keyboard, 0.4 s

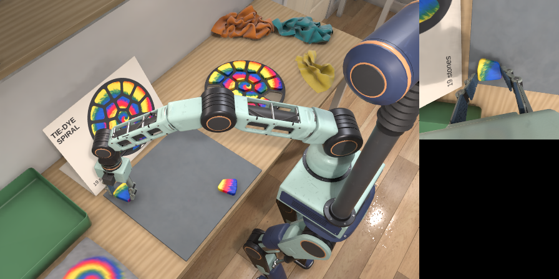R -297 1187 664, -1 100 0, 97 1 -24, 64. Base. Camera 1224, 0 80 60, 100 0 0

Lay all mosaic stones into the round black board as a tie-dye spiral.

> r14 x2
